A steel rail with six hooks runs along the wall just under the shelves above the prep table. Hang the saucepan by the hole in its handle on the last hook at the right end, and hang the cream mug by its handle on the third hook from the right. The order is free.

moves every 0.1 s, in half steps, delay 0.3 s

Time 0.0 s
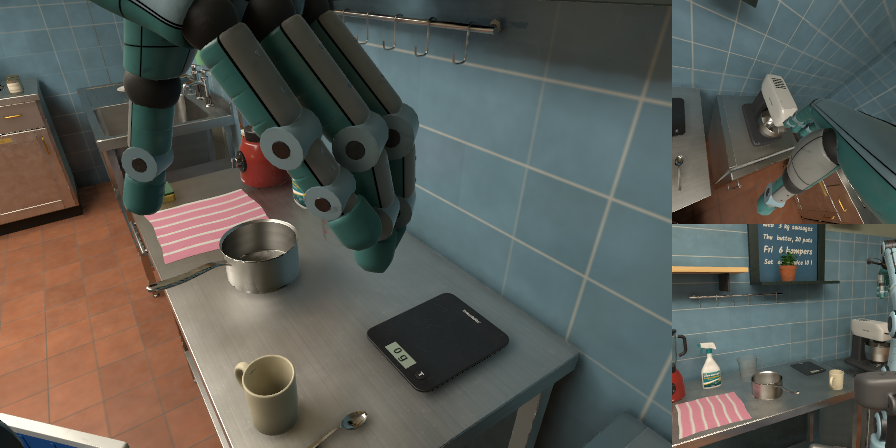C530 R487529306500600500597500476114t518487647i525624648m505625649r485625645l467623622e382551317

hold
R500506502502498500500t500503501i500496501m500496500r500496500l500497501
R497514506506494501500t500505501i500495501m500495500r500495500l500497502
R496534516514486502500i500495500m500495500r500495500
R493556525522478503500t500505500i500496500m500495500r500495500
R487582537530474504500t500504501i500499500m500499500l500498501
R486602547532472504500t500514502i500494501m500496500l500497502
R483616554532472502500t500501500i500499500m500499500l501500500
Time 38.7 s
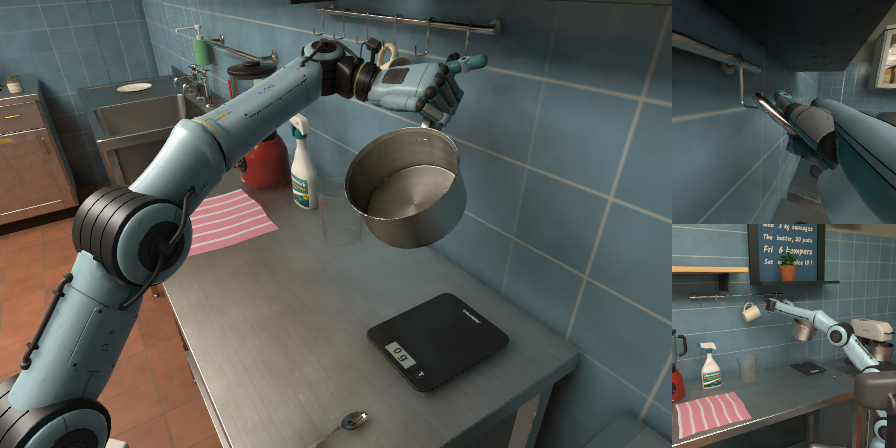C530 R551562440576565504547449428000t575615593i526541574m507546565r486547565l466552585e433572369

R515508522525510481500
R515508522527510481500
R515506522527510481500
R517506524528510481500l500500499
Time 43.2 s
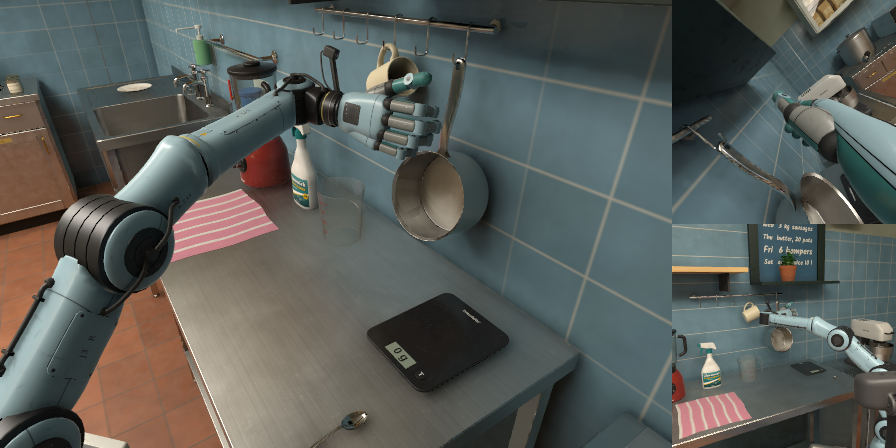C530 R536561443597519514517488402000t576614594i528596625m506600632r484593625l462581608e425574368

hold
hold
hold
hold
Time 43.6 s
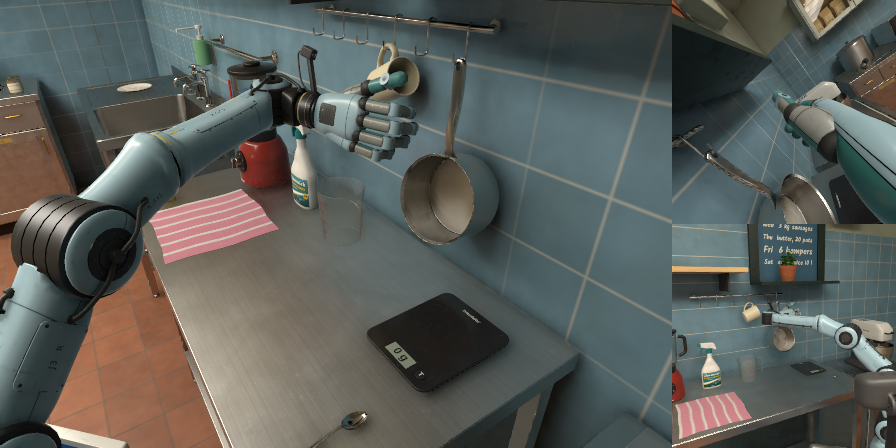C530 R528560439597521514517485403000t576614594i528596625m506600632r484593625l462581608e420571362

hold
hold
hold
R500498502
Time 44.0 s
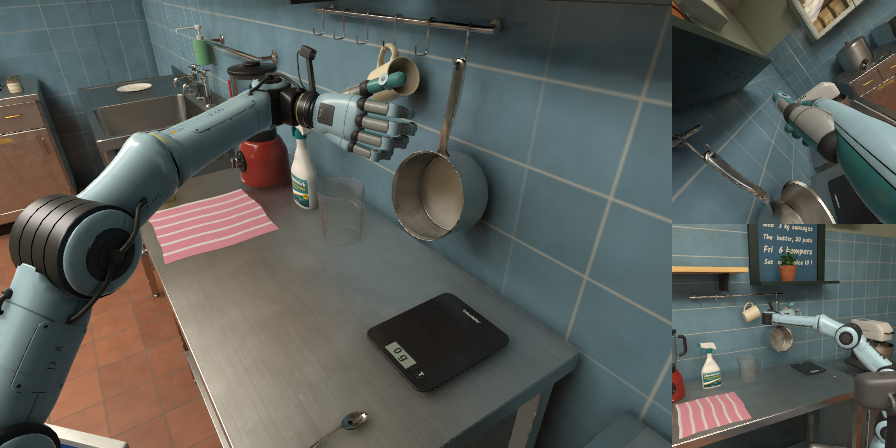C530 R527560438597522514517485403000t576614594i528596625m506600632r484593625l462581608e420571362

hold
hold
hold
hold
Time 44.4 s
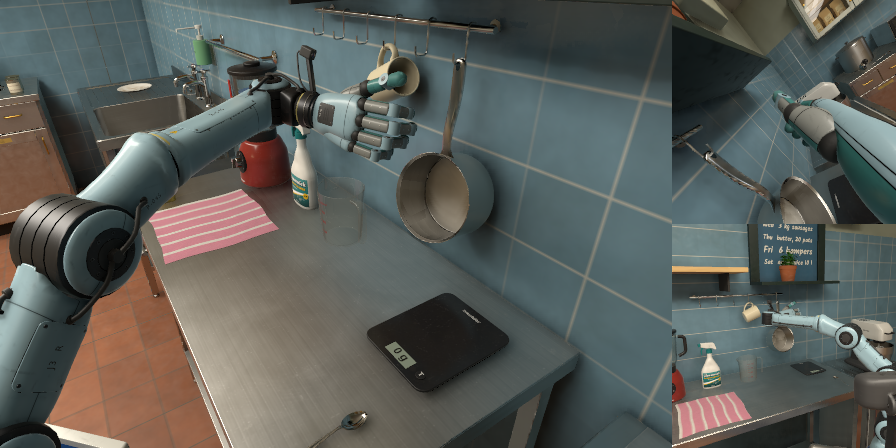C530 R527560438597522514517485403000t576614594i528596625m506600632r484593625l462581608e420571362

hold
hold
hold
hold
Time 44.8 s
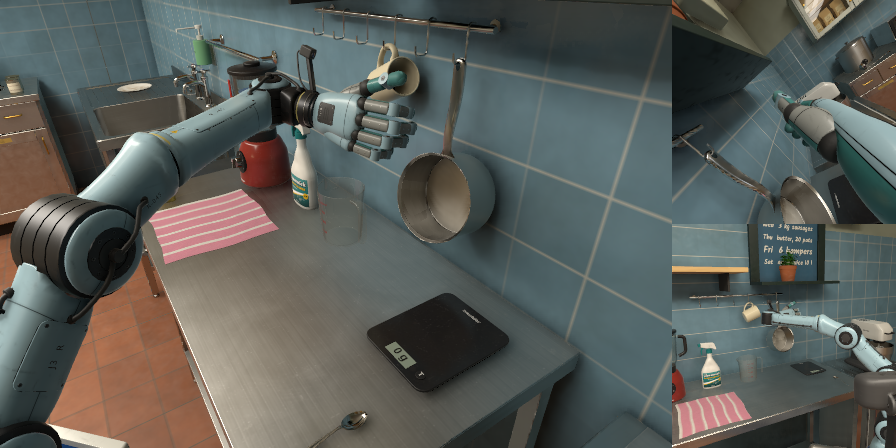C530 R527560439597522514517485403000t576614594i528596625m506600632r484593625l462581608e420571362

hold
hold
hold
hold
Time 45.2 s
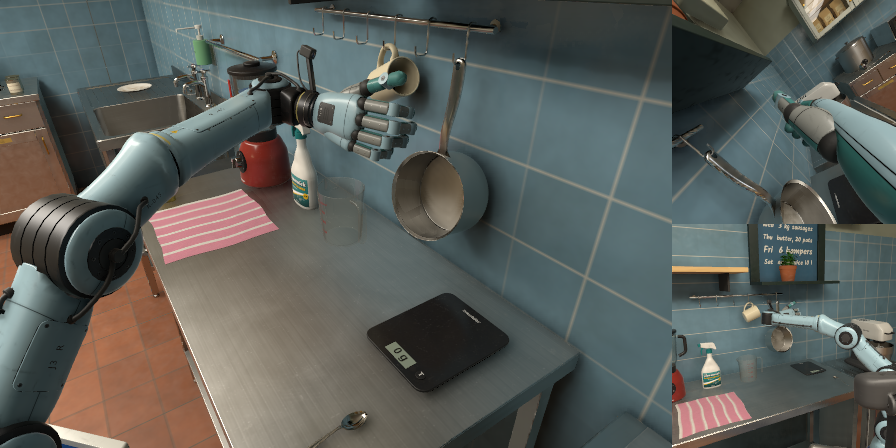C530 R527560439597522514517485403000t576614594i528596625m506600632r484593625l462581608e420571362

hold
hold
hold
hold
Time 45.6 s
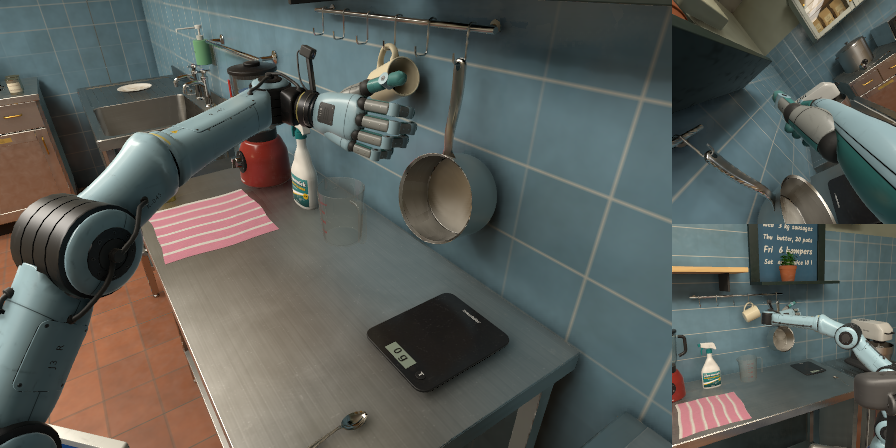C530 R527560439597522514517485403000t576614594i528596625m506600632r484593625l462581608e420571362

hold
hold
hold
hold
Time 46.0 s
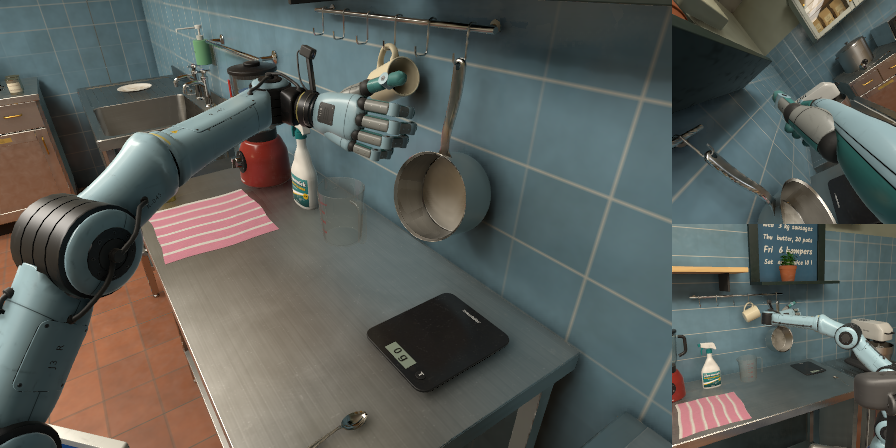C530 R527560439597522514517485403000t576614594i528596625m506600632r484593625l462581608e420571362

hold
hold
hold
hold
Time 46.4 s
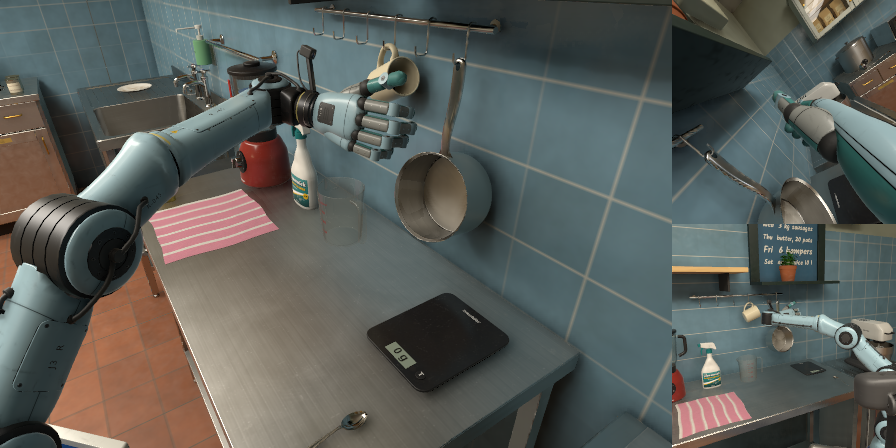C530 R527560439597522514517485403000t576614594i528596625m506600632r484593625l462581608e420571362

hold
hold
hold
hold
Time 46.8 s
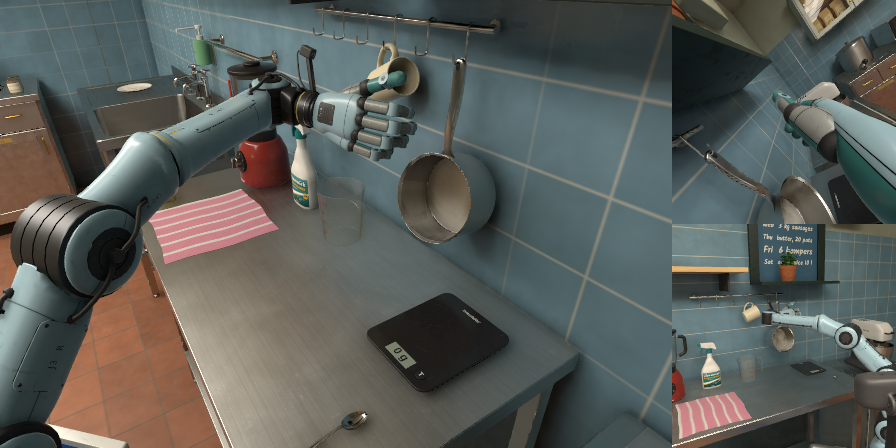C530 R527560439597522514517485403000t576614594i528596625m506600632r484593625l462581608e420571362

hold
hold
hold
hold
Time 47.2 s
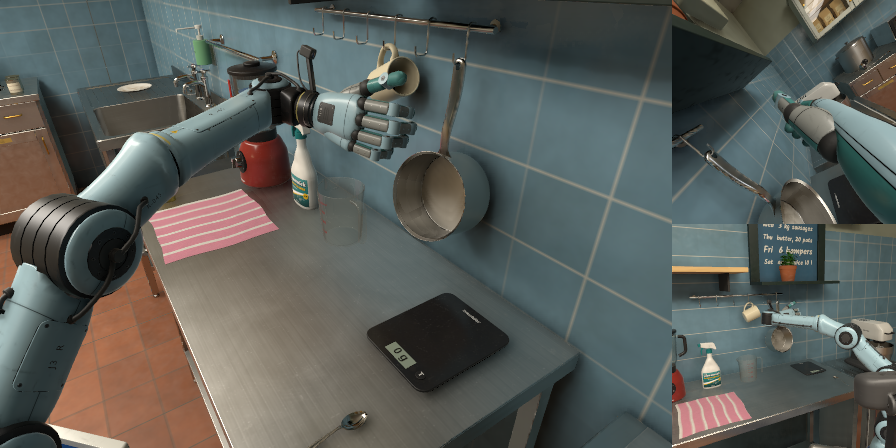C530 R527560439597522514517485403000t576614594i528596625m506600632r484593625l462581608e420571362

hold
hold
hold
hold
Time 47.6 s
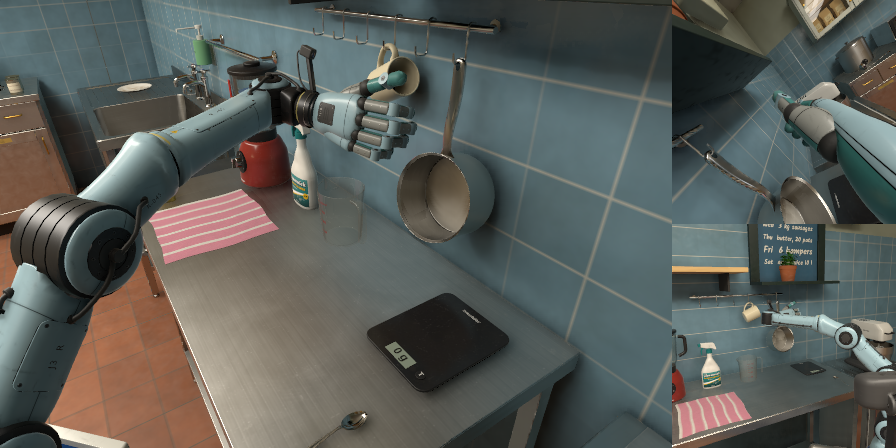C530 R527560439597522514517485403000t576614594i528596625m506600632r484593625l462581608e420571362

hold
hold
hold
hold
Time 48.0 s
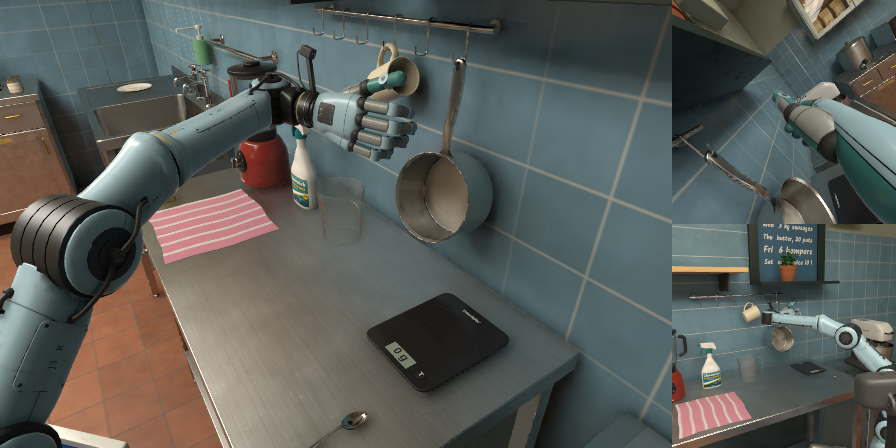C530 R527560439597522514517485403000t576614594i528596625m506600632r484593625l462581608e420571362

hold
hold
hold
hold
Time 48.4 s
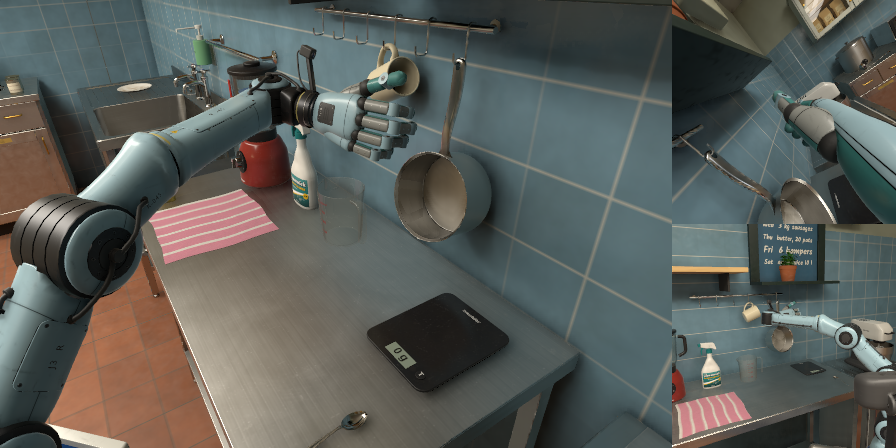C530 R527560439597522514517485403000t576614594i528596625m506600632r484593625l462581608e420571362

hold
hold
hold
hold
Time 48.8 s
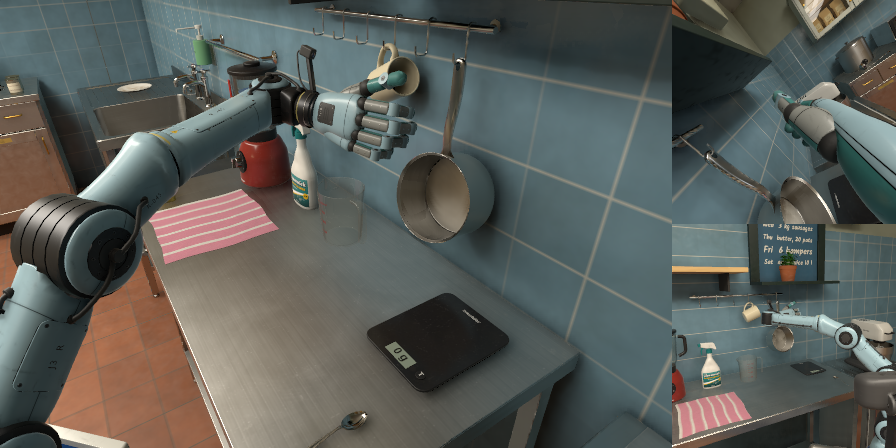C530 R527560439597522514517485403000t576614594i528596625m506600632r484593625l462581608e420571362

hold
hold
hold
hold
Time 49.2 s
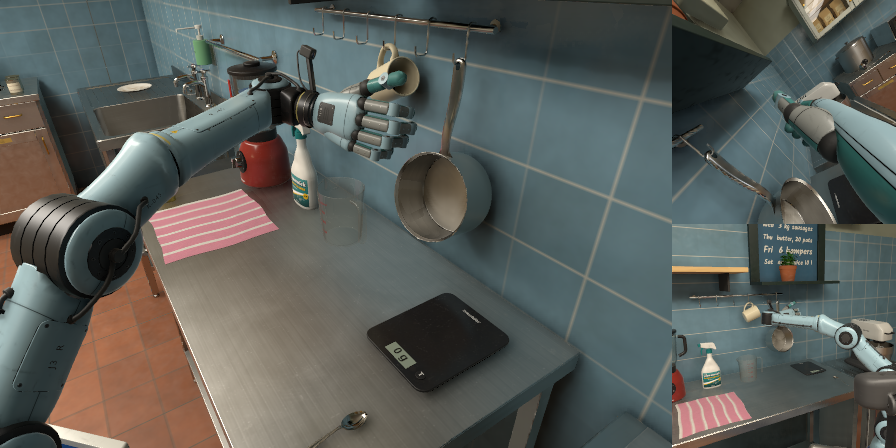C530 R527560439597522514517485403000t576614594i528596625m506600632r484593625l462581608e420571362

hold
hold
hold
hold
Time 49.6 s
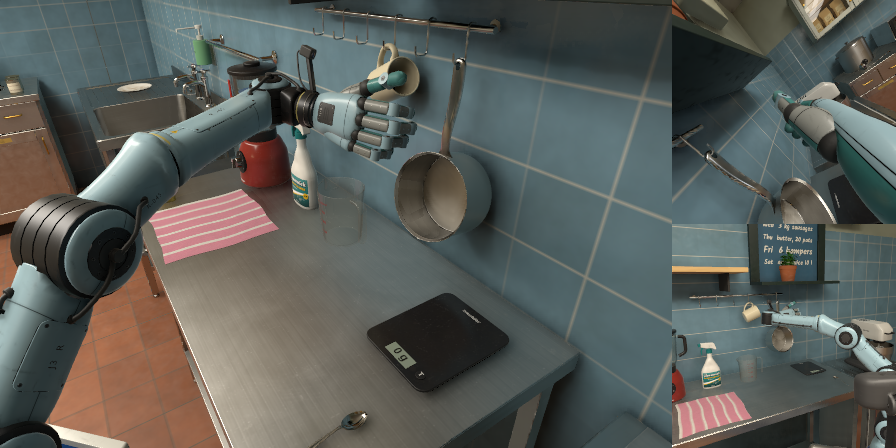C530 R527560439597522514517485403000t576614594i528596625m506600632r484593625l462581608e420571362

hold
hold
hold
hold
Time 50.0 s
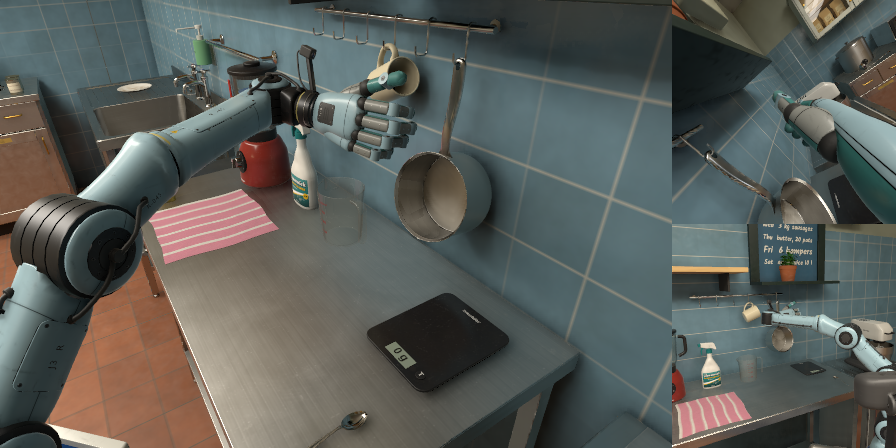C530 R527560439597522514517485403000t576614594i528596625m506600632r484593625l462581608e420571362

done
